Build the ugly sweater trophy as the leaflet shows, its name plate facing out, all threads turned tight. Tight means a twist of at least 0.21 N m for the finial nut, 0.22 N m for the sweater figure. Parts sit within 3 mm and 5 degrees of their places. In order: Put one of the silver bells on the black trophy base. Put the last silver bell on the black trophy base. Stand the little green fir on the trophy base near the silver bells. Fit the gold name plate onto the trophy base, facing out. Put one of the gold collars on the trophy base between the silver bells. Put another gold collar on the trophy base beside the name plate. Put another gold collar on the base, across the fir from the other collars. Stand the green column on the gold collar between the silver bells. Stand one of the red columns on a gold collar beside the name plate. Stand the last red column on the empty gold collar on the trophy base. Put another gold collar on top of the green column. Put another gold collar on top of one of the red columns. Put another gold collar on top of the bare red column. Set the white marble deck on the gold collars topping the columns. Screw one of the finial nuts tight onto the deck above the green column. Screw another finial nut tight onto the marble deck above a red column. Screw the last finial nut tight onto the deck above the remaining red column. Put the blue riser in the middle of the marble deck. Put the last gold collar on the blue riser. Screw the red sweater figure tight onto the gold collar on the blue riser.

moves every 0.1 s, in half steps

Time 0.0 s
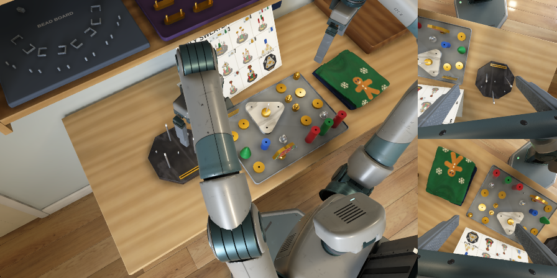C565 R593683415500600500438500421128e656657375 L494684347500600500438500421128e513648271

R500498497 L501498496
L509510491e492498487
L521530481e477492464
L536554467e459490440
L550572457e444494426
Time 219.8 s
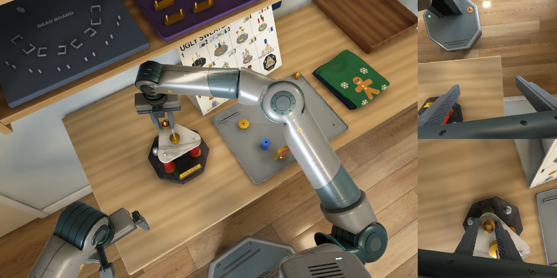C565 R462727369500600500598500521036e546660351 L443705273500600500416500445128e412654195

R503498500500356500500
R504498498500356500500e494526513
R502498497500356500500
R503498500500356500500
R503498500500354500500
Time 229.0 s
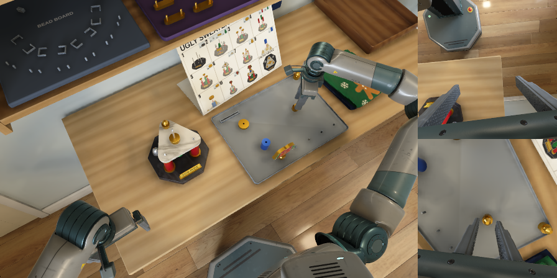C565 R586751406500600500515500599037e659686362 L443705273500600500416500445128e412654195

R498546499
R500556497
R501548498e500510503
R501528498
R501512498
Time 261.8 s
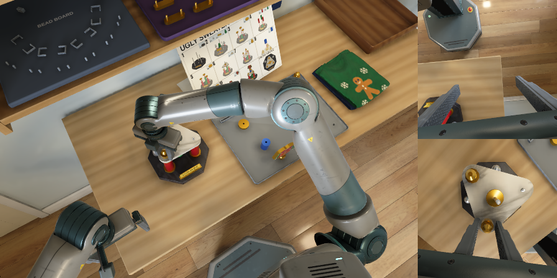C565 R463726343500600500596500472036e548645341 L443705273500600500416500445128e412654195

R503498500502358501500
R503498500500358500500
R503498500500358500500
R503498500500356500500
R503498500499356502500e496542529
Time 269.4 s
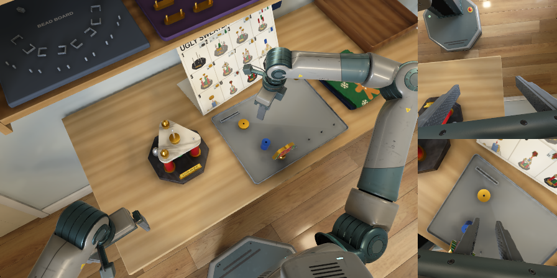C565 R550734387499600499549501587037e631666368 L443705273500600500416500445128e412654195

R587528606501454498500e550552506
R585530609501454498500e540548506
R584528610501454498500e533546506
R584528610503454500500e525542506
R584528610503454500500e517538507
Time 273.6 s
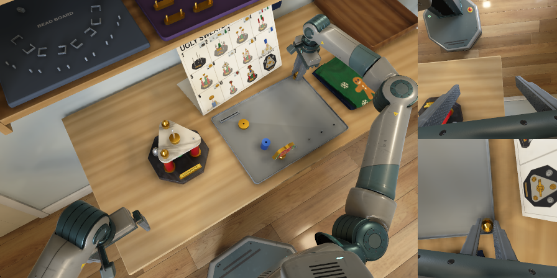C565 R591759444500600500470500595025e640691374 L443705273500600500416500445128e412654195

R468430473500470500500
R438436446500458500500
R414450424500450500500
R404458418500448500500
R402462414498448499500
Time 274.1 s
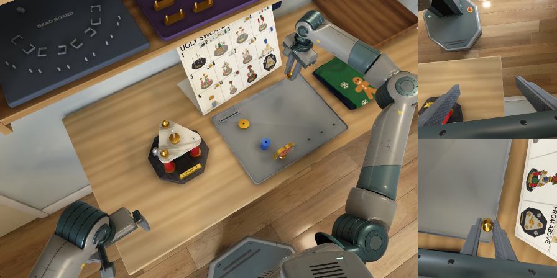C565 R579747434500600500444500583025e638684372 L443705273500600500416500445128e412654195

R400462412498450499500e466474503
R400462412499450502500e460468504
R399464411499450502500
R400464412499448502500
R399464414500448500500
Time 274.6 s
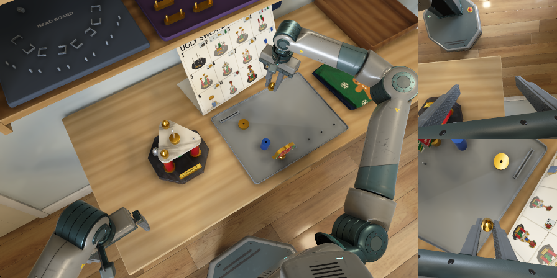C565 R557739416500600500417500556025e631678373 L443705273500600500416500445128e412654195

R399464414500448500500
R399464414498450499500e431472505
R402464414497450500500e427470503
R400464412497450500500e424470500
R402464414499448502500e420472500
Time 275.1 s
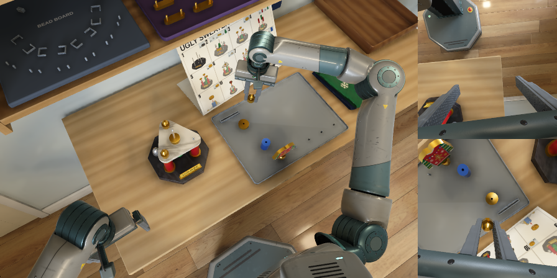C565 R538733399501600500403501525025e617672374 L443705273500600500416500445128e412654195

R400464412499448502500e415474499
R401464415500448500500e410474495
R400466412500450500500e405476492
R401466415500450500500e403478488
R402464414499450502500e403480485
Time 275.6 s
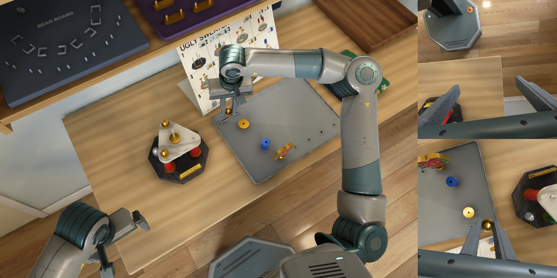C565 R514725380501600500401501483025e598666372 L443705273500600500416500445128e412654195

R402464414499450502500e402480480
R402464414499450502500e398482475
R402466416499450502500e396484471
R407470420500450500500
R427492436500454500500
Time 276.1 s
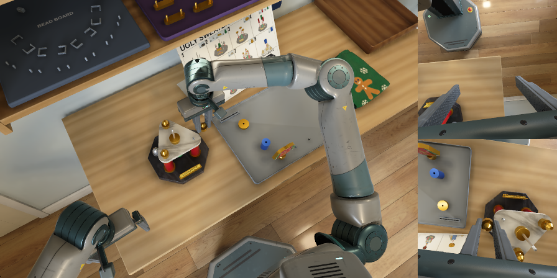C565 R492717362501600500415501448025e576661367 L443705273500600500416500445128e412654195

R451516455500460503500
R476522478500474503500
hold
hold
hold
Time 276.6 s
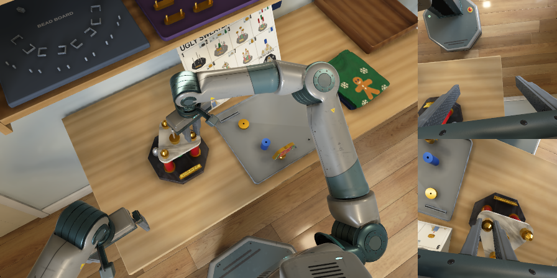C565 R486720356500600500426500433025e570663366 L443705273500600500416500445128e412654195

hold
hold
hold
R506498502
hold
hold
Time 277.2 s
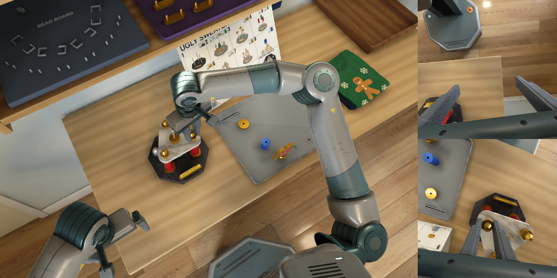C565 R486720356500600500425500433025e570663366 L443705273500600500416500445128e412654195

hold
hold
R506504499
R507508500
R506512502
R504512501
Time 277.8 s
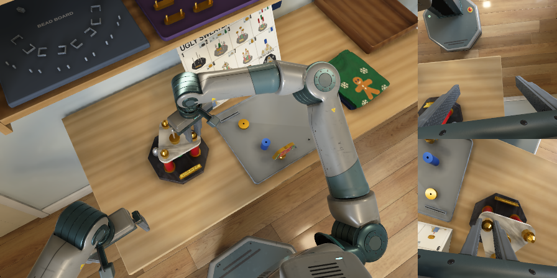C565 R487722357500600500425500433025e571664367 L443705273500600500416500445128e412654195

hold
hold
hold
R503500500
R504500501
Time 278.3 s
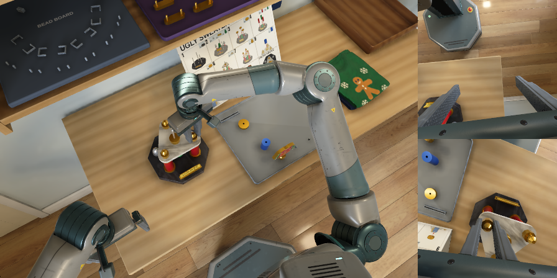C565 R486722357500600501425500433025e571664367 L443706273500600500416500445128e412654195

R503498502
hold
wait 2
R503500500
R504502498
hold
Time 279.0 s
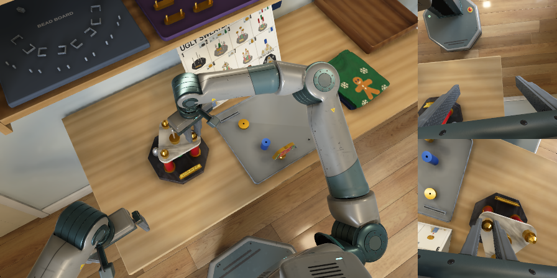C565 R486723357500600500425500433025e571665367 L443705273500600500416500445128e412654195

hold
hold
R504504498
R504506498
R504506498
hold
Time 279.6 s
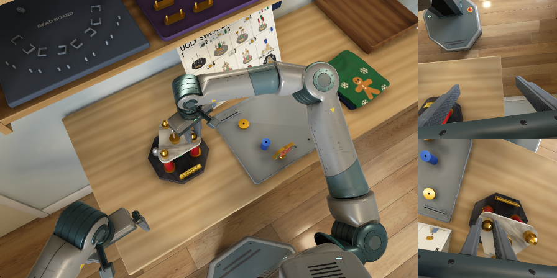C565 R486724357500600500425500433025e571665367 L443706273500600500416500445128e412654195

hold
hold
R504500498498546499500e497488493
R504500498498590499500
R504500498500626500500
R504500498500636500500e501466481
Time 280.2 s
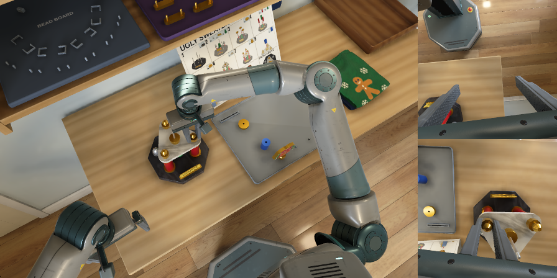C565 R486724357500600500405500468025e571662366 L443705273500600500416500445128e412654195

R504500498500640500500
R504500498500640500500e498460474
R504500498500640500500
R504500498500640500500e496460470
R504500498500640500500
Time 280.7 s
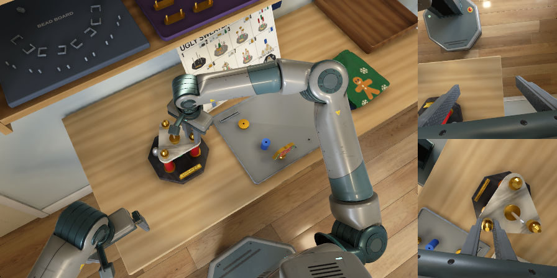C565 R486724357500600500423500564025e571654361 L443706273500600500416500445128e412654195

R504500498500640500500e494458467
R504500498500640500500
R504500498500640500500
R504500498500640500500e490458459
R504500498500640500500
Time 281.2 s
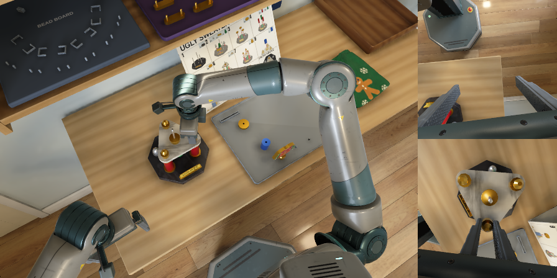C565 R486724357500600500514500599025e571645353 L443705273500600500416500445128e412654195

R504500498500640500500
R504500498500640500500e481458450
R504500498500640500500
R504500498500640500500
R504500498500640500500e474460440
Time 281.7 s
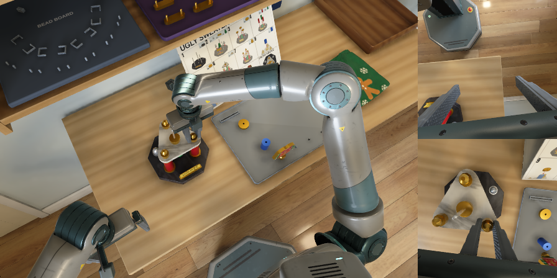C565 R486724357500600500592500539025e568635343 L443705273500600500416500445128e412654195

R504500498500640500500
R504500498500642500500
R504500498500642500500
R504500498500640500500e468478445
R504500498500632500500e477490467
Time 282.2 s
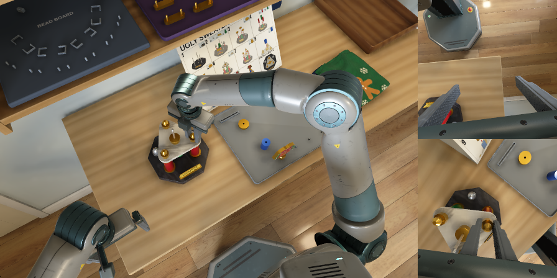C565 R486724357500600500581500441025e563628329 L443705273500600500416500445128e412654195

R504500498500594500500
R504500498500550500500
hold
hold
hold
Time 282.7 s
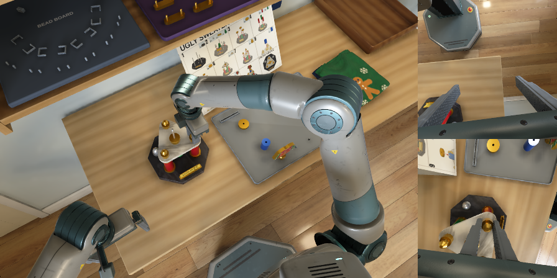C565 R486724357500600500550500413025e561627327 L443705273500600500416500445128e412654196

hold
R504500498500532500500e497506508
R504500498500564500500e497506508
R504500498500588500500e495504507
R504500498500590500500e495504504
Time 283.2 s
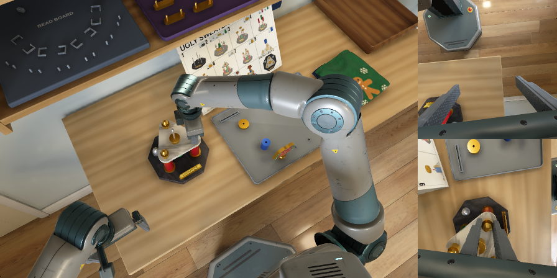C565 R486724357500600500516500401025e562627327 L443705273500600500416500445128e412654195

R504500498500564500500
R504500498500534500500
hold
hold
hold
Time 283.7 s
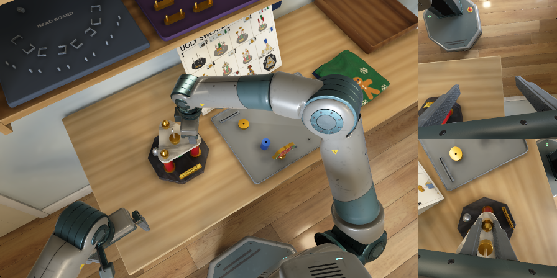C565 R486724357500600500495500400025e561627327 L443705273500600500416500445128e412654195

R504502498498452499511e515522548
R504502498498404499500e534546590
R503502500500370500500e545568620
R502498504502360501500e540578616
R502498504502358501500
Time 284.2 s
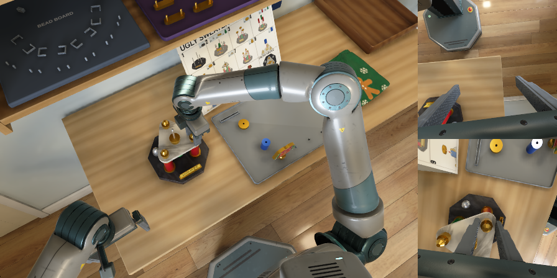C565 R487725357500600500564500423036e568635343 L443705273500600500416500445128e412654196

R502498501500358500500
R501498498500358500500
R501500498500358500500
R502500501499358502500e503548544
R503500500499358502500
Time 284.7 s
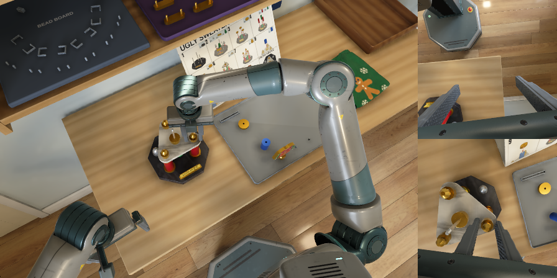C565 R486725357500600500599500517036e571647356 L443705273500600500416500445128e412654195

R503500500500356500500
R502500497500356500500
R503500500500356500500
R503500500500358500500e498546528
R503500500500364500500
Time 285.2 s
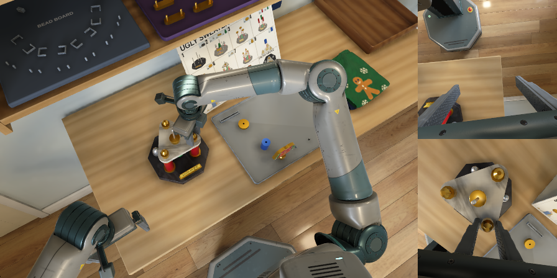C565 R486725357500600500543500590036e572657363 L443706273500600500416500445128e412654195

R503500500500370500500e496532517
R504500498500370500500e495526514
R503498500499364502500
R504500498500360500500
R503500500500358500500e490540517
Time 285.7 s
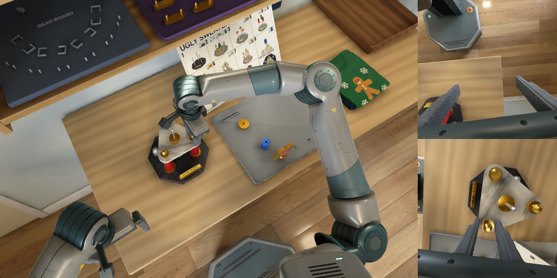C565 R487725357500600500439500579036e571664367 L443705273500600500416500445128e412654195

R503500500500358500500
R503500500500356500500
R503500500500356500500e488536514
R503500500500356500500
R502500501500358500500
